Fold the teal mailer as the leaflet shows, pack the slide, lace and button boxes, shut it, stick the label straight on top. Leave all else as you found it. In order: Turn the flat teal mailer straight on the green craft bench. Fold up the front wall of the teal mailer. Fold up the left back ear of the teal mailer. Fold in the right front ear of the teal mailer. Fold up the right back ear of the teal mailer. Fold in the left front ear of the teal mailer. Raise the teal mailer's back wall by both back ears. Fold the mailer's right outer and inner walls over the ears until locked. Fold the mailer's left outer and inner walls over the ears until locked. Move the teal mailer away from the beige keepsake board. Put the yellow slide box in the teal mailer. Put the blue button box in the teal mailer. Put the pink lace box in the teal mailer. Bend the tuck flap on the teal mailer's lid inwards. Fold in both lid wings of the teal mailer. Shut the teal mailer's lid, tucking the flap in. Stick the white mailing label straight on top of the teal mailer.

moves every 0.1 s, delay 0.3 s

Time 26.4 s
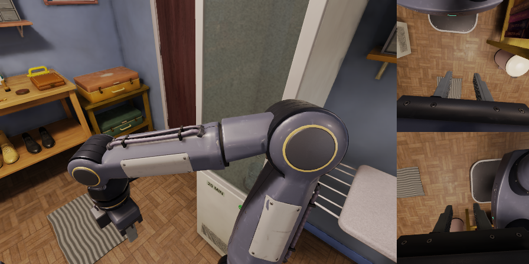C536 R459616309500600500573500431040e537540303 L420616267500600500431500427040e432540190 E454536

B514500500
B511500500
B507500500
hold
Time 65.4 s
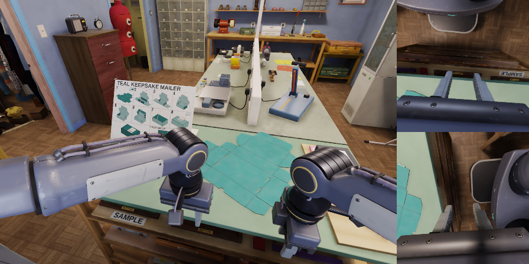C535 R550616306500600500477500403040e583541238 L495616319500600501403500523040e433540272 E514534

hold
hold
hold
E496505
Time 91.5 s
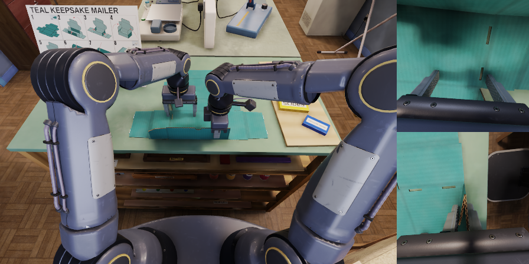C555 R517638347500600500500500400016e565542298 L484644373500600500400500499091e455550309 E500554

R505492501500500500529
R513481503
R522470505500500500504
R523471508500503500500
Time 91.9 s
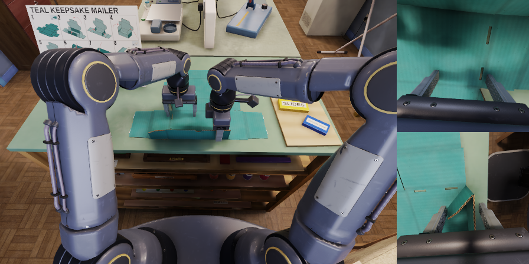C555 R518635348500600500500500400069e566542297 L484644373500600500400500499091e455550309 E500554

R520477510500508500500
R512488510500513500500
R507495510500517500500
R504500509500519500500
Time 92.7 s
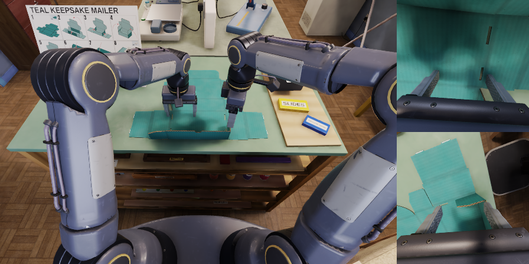C555 R529623355500600500473500404080e570540293 L484644373500600500400500499091e455550309 E500554

R503501511500518500500
R503501510500519499500
R503501510500519499500
R503501511501518500500
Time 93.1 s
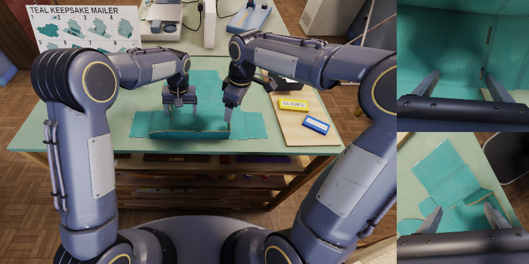C555 R530623360500600499448499415080e568541295 L484644373500600500400500499091e455550309 E500554

R503501510501518500500
R503501510500518500500
R503501510500518500500
R503501510500518500500
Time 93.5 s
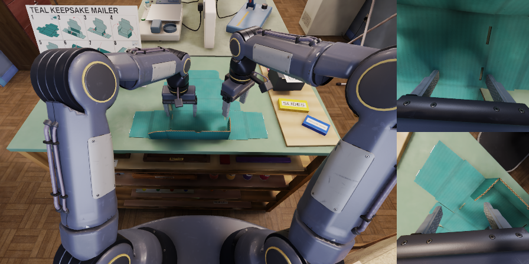C555 R531624364500600500427500432080e566542298 L484644373500600500400500499091e455550309 E500554

R503501510500519500500
R503501510500518500500
R503501511501518500500
R502502510501518500500
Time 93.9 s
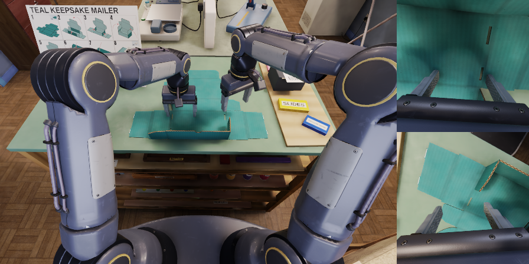C555 R533625369500600499411500454080e564543301 L484644373500600500400500499091e455550309 E500554

R503501510500519500500
R503501510500519500500
R503501510500517500500
R501501506500510500500
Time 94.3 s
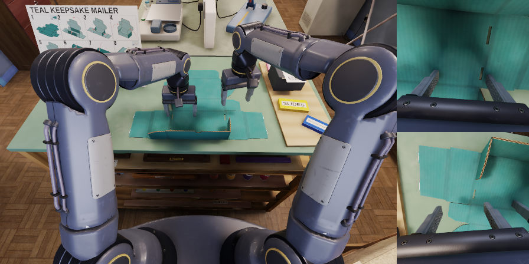C555 R534625374500600500402500480080e562545303 L484644373500600500400500499091e455550309 E500554

R501500502
hold
hold
R500516508500500502500
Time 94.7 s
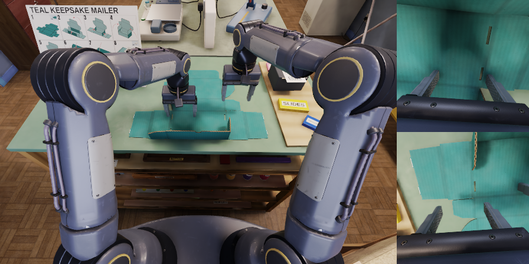C555 R535626377500600499400500499080e560547306 L484644373500600500400500499091e455550309 E500554

R500532517500500504500
R500538521500500505500
R499533518501500504500
R499524510501500503500
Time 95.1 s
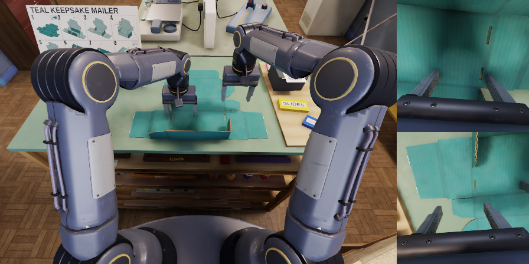C555 R535630380498600499400498499080e560548308 L484644373500600500400500499091e455550309 E500554

R498515503
R497506499
R494502499
R491502499
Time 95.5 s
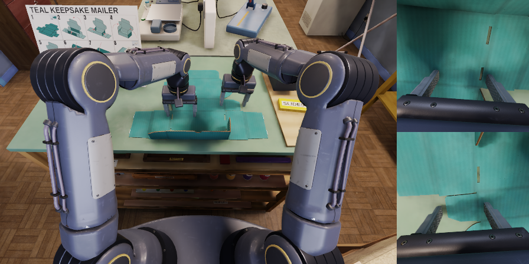C555 R534642386493600499400493499080e560556316 L484644373500600500400500499091e455550309 E500554

R490500499
R492495499
R496489498
R495485498
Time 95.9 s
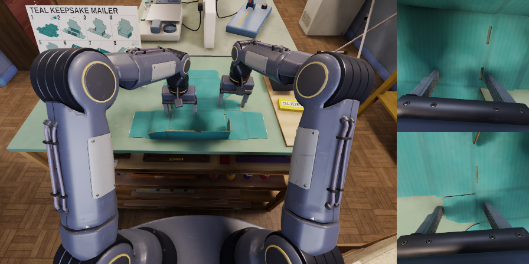C555 R533644386494600500400494500081e559556317 L484644373500600500400500499091e455550309 E500554

R493484498
R491485499
R489485499
R488487499
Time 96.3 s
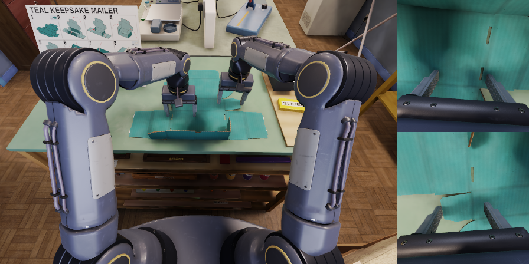C555 R532640386494600500400494500081e558555316 L484644373500600500400500499091e455550309 E500554

R487489499
R490493499
R495497499500500502500
R504499499500500508500
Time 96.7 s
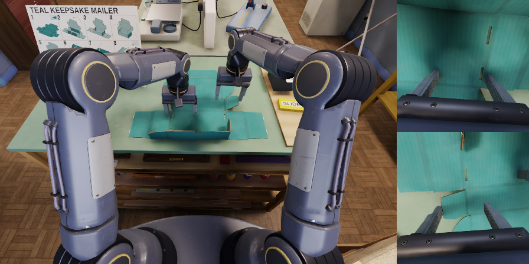C555 R529634386494600500400494500081e557554315 L484644373500600500400500499091e455550309 E500554

R512500499500499514500
R517507499500499517500
R515514499500500517500
R507515499500500517500
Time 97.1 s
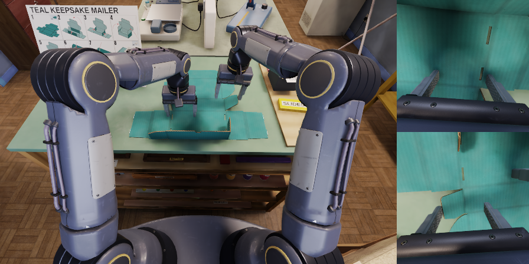C555 R529633386487599500401487500080e558554314 L484644373500600500400500499091e455550309 E500554

R499511499500500516500
R492504499500500510500
R488497499
R485486499
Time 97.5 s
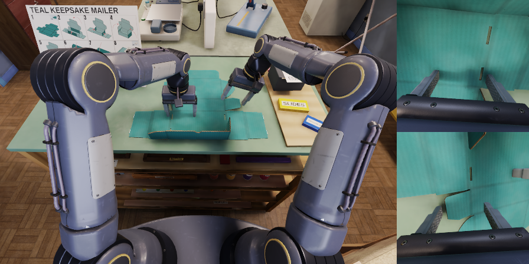C555 R534638386464593499407464499080e571556314 L484644373500600500400500499091e455550309 E500554

R486479499
R482477499
R479480499
R475486499
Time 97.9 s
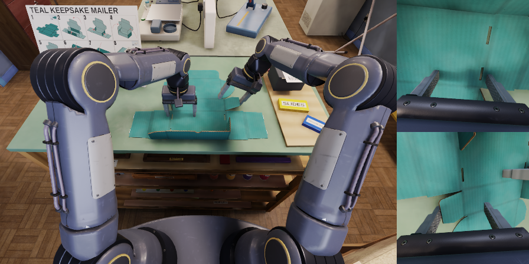C555 R530635386458591499409458499080e572557315 L484644373500600500400500499091e455550309 E500554

R473492500
R472499500
R473505499
R475512499
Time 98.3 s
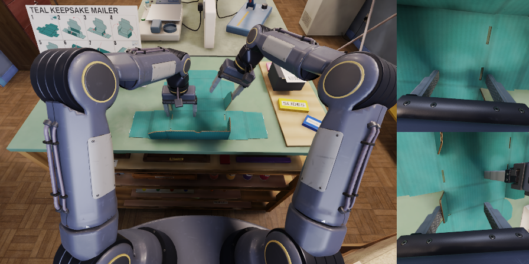C555 R521628386458591499409458499080e568555314 L484644373500600500400500499091e455550309 E500554

R478517499
R485519499
R490517499
R496509500
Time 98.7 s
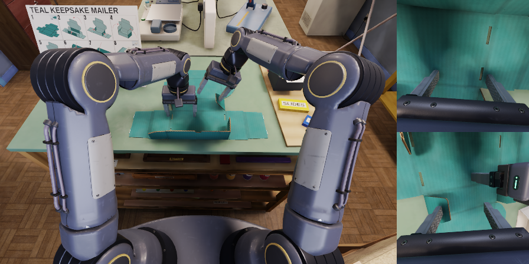C555 R510631386458591499409458499080e563556316 L484644373500600500400500499091e455550309 E500554

R498503500
hold
hold
hold
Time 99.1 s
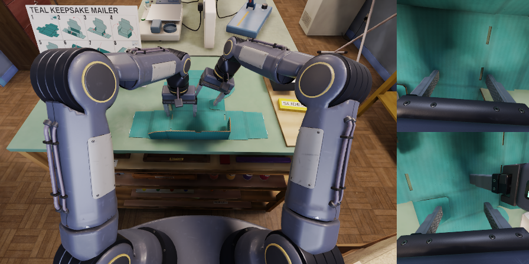C555 R506637386458591499409458499080e561558318 L484644373500600500400500499091e455550309 E500554

R501497499
R508485499
R517475499500500500503
R523479496500500497503
R524491491500500493506
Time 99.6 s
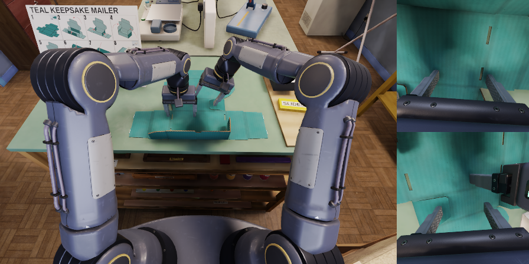C555 R506637386458591499409458499080e561558318 L484644373500600500400500499091e455550309 E500554

R522501486500500488500
R519508484500500485504
R516511481500500483500
R514511477500500483500e492489489
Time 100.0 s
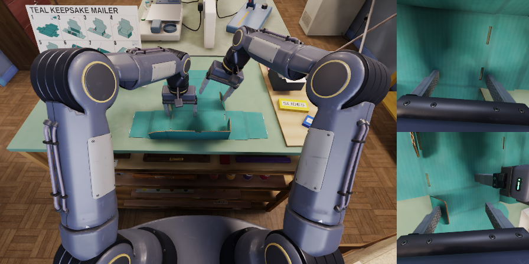C555 R515629384463593499407463499086e563554314 L484644373500600500400500499091e455550309 E500554

R510514469500500485500
R505518462500500488500
R502518466500500491500
R501517475500500493500
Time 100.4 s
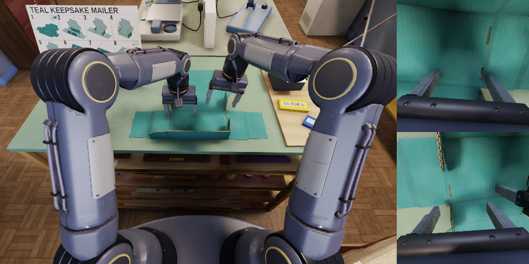C555 R522634376485599500401485499090e560549309 L484644373500600500400500499091e455550309 E500554

R500517487
R500516495
R500509499
hold
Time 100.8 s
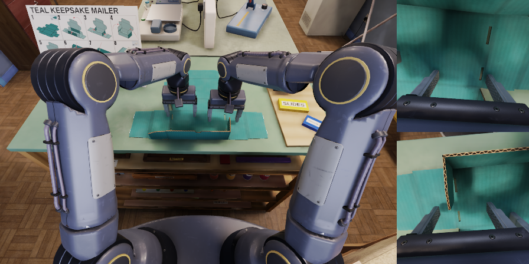C555 R524641363499600500400499499090e558545304 L484644373500600500400500499091e455550309 E500554

hold
L496490494499507500500
L492476489499515500500
L488472489500519500500
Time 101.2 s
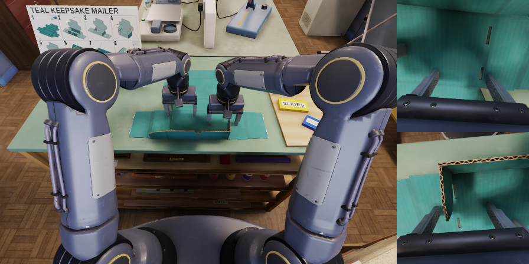C555 R524644363500600500400500499090e557545304 L484644373500600500400500499091e455550310 E500554

L486479489500519500500
L484486490500519500500
L483487490500519500500
L483486490500519500500
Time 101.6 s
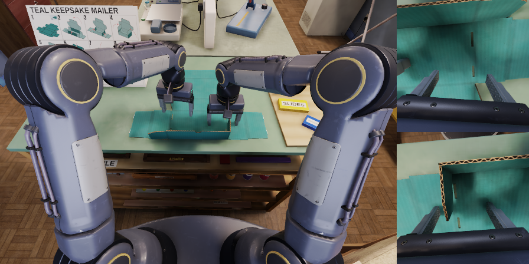C555 R524644362500600500400500499090e557545304 L481636369500600500402500520091e451546305 E500554

L484486490500518500500
L484487490500518500500
L484487490500518500500
L485487489500518500500
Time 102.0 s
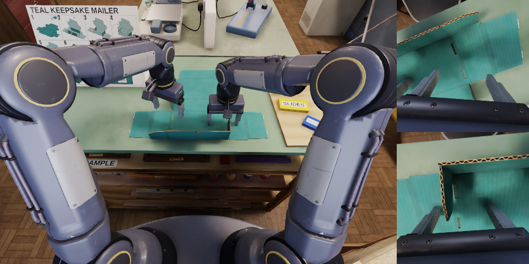C555 R524644362500600500400500499090e557545304 L474630365500600500411500546091e444543300 E500554

L486488487500518500500
L488491483500518501500
L489493478500519501500
L494496472499519500500
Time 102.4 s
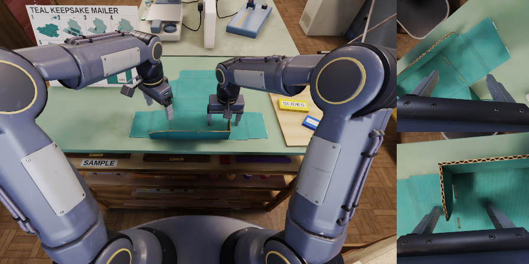C555 R524644362500600500400500499090e557545304 L467625361500600500427500568091e438540294 E500554

L496499467499518500500
L498500465500518500500
L498500464500518500500
L498501464500518500500
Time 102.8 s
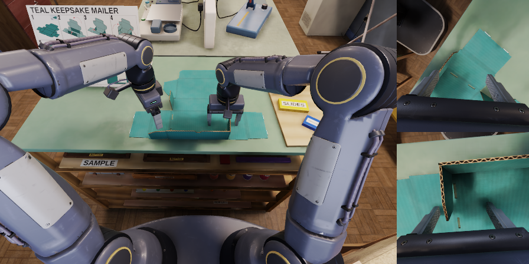C555 R524644362500600500400500499090e557545304 L463623351500600500449500586091e433537285 E500554

L498501464499519500500
L498500465499519500500
L498502466500518500500
L498513473500514500500
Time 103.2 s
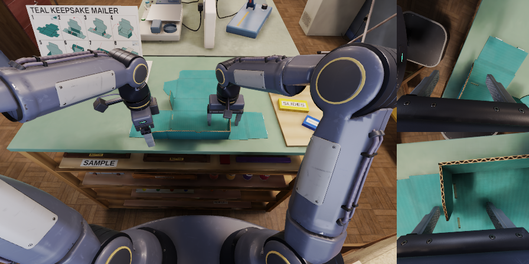C555 R524644362500600500400500499090e557545304 L463623336500600500473500596091e428535274 E500554

L499525480500510500500
L500539490
L499545499499501500500
L496532513
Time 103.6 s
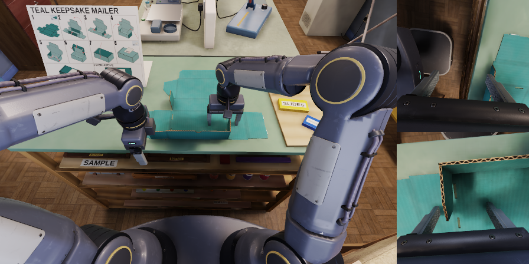C555 R524644363500600500400500499090e557545304 L462627323500600500497500600091e425534263 E500554

L495512526
L500500532
L507499531
L516499529
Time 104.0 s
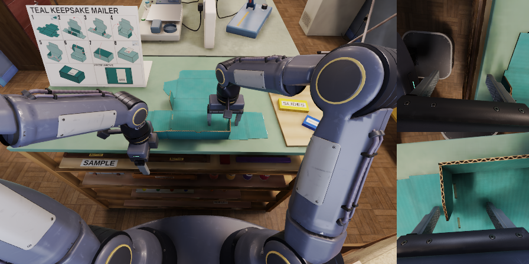C555 R524644362500600500400500499090e557545304 L461641325500600499499501600091e427535272 E500554

L524499524
L530497516
L533494508501500500497
L533491502
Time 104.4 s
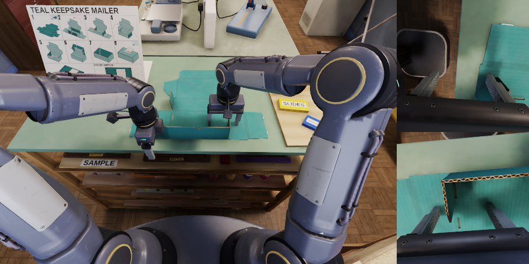C555 R524644362500600500400500499090e557545304 L465641338500600499499501600091e430537283 E500554

L530491498501500500480
R500507499 L521495499
L512498503500501500462
L507500506
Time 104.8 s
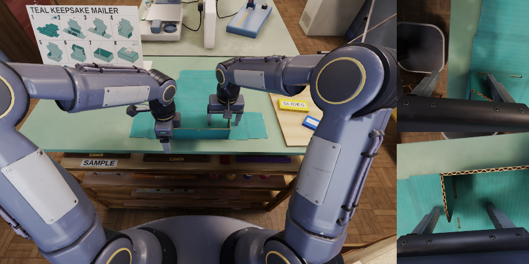C555 R524644362500600500400500499090e557545304 L478639341499600500499500600091e436539290 E500554

L506500506500500500470
L506500506
L505500506500500499477
L505500506
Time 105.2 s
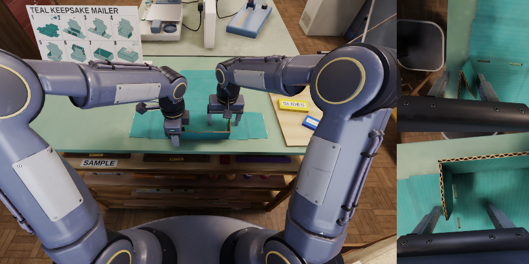C555 R524644362500600500400500499090e557545304 L483638343499600500499500600046e439540293 E500554

L505499506
L504499503
hold
hold
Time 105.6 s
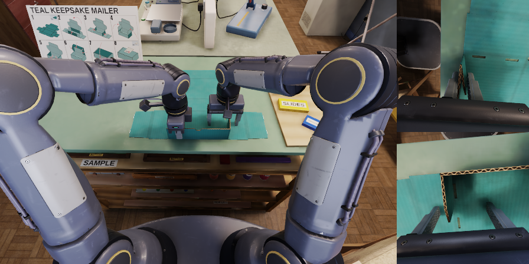C555 R524644362500600500400500499090e557545304 L485638346500600500499500600016e440541295 E500554

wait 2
L500499500500500500517
L499497500
L498495501500500500533
L497494501
L497494501500500500538
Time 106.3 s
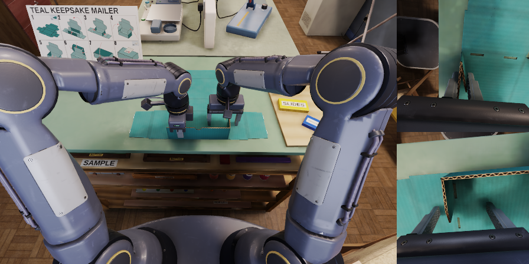C555 R524644362500600500400500499090e557545304 L486638347500600500499500600016e441541296 E500554

L497494501
L496493501500500500519
L489484503
L481474505500500500504
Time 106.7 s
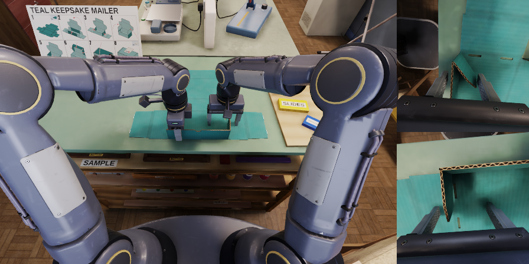C555 R524644362500600500400500499090e557545304 L485636348500600500499500600063e440541295 E500554

L478470507500498500500
L479472510500495500495
L487483511500490501500
L494493512500485501490
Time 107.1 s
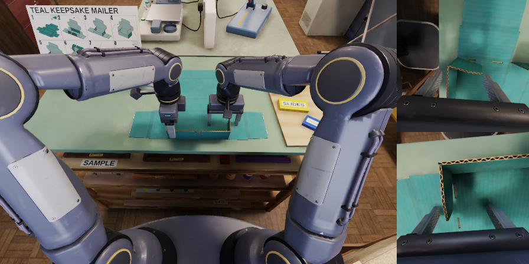C555 R524644362500600500400500499090e557545304 L479628349500600500499500600079e437539292 E500554

L499498512500483500500
L499499513500482500486
L499499514500482500500
L500500514500482500496
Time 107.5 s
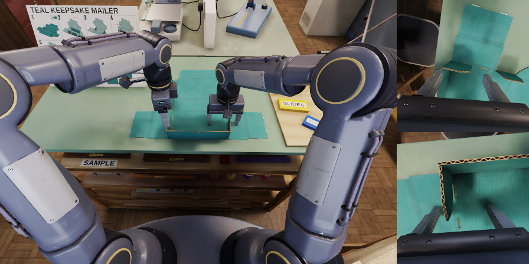C555 R524644362500600500400500499090e557545304 L474622354500600500486500599078e436539290 E500554

L500499513501483500500
L500499513500483500495
L499499514500482500500
L499500514500482500495
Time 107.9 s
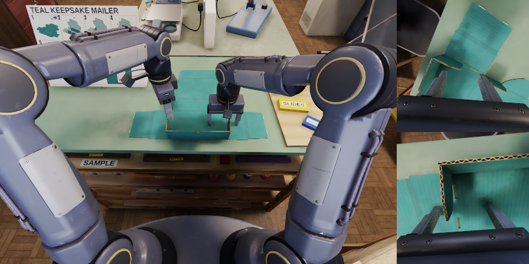C555 R524644362500600500400500499090e557545304 L474622360500600499457500590060e438540294 E500554

L499500514501482500500
L500499513500484500500
L500499507500490500500
hold
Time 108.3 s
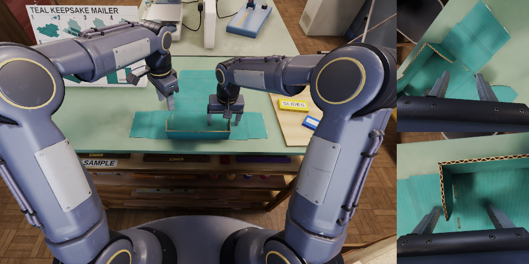C555 R524644362500600500400500499090e557545304 L473622366500600499438500578050e441542298 E500554

hold
hold
L501501506499493501496
L501503513497485502492
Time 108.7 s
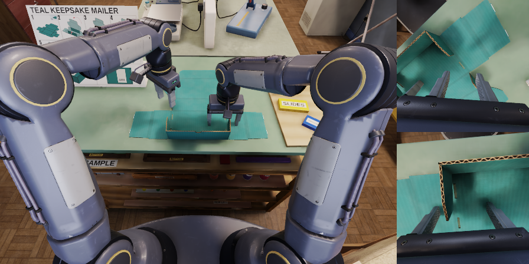C555 R524644362500600500400500499090e557545304 L473622369500600500426500568050e443543300 E500554

L501504516496482502500
L501504515496482501487
L501503515496482501500
L501504515496483502496
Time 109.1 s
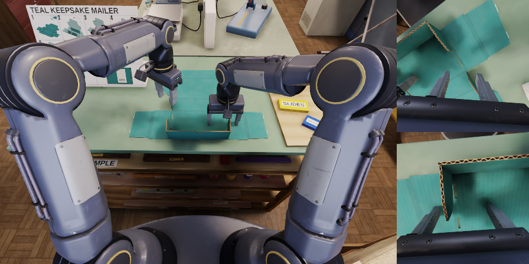C555 R524644362500600500400500499090e557545304 L474622373498600497418501557046e445545303 E500554

L502504515496483502500
L501504514497482502496
L501503514497482502500
L502504514496483501497
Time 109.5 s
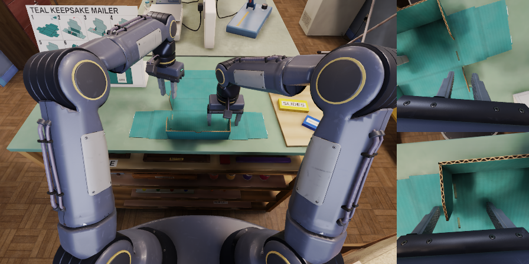C555 R524644362500600500400500499090e557545304 L474624379498599490406502534033e450551311 E500554

L502508512497485501500
L500513509498488501500
L500522502499493501500
L500528497499497500500
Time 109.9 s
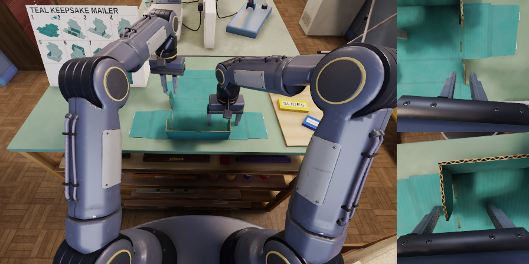C555 R524644362500600500400500499090e557545304 L475626385499599485401501512026e455559319 E500554

L500519495
L500507498500500500497
L500500499501500500497
L500499499500500500474
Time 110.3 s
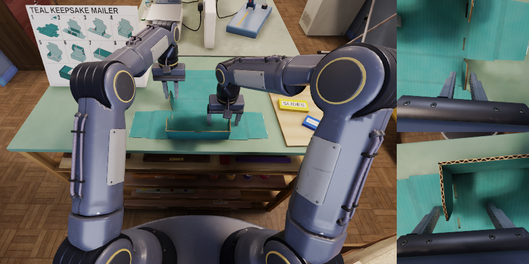C555 R524644362500600500400500499090e557545304 L475636386500598482400500500026e456564322 E500554

hold
hold
hold
hold
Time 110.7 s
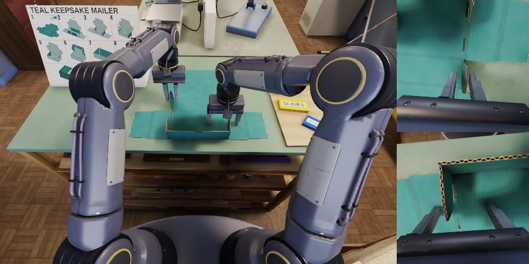C555 R524644362500600500400500499090e557545304 L475636386500598482400500499023e456564322 E500554

hold
L500498498508500500500
L500496495516500500500
L500495494520500500500
L500496494518500500500
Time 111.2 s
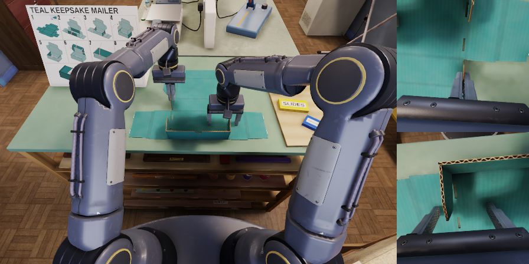C555 R524644362500600500400500499090e557545304 L475636386500598482400500500002e456564322 E500554

L500496494518500500500
L500497493519500500500
L500497493519501499500
L499497493518501499500
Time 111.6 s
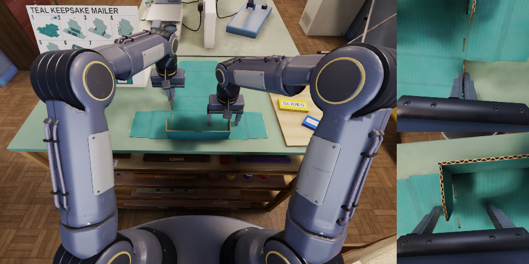C555 R524644362500600500400500499090e557545304 L475635384499600507400499500002e452550310 E500554

L500498493518500500500
L500498493519500500500
L500499493519500500500
R501506500499500500461 L500500493518500500500
